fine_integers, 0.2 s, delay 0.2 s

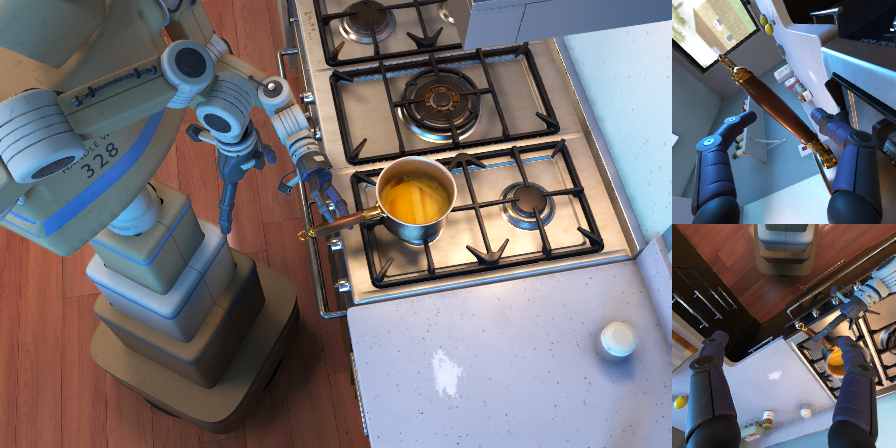R 346 3 1243, 0 0 -100, 0 100 0, 126, tips 0 -74 146, 0 74 147. L 445 124 1023, 79 -61 -7, 25 42 -87, 64, tips 0 40 146, 0 -41 147. Camera 764 -448 2270, -23 40 -89, 89 46 -2
34646,329,124340,1,-31399,36,12610,0,-7437,14613,0,7361,14675,44461,12405,102330,-3611,17748,-12878,6439,0,4024,14637,0,-4075,14692

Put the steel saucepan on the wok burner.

34704,298,124323,2,-31405,15,12610,0,-7436,14613,0,7360,14675,48746,9051,102008,-2923,17683,-12453,4923,0,3181,14633,0,-3294,14694
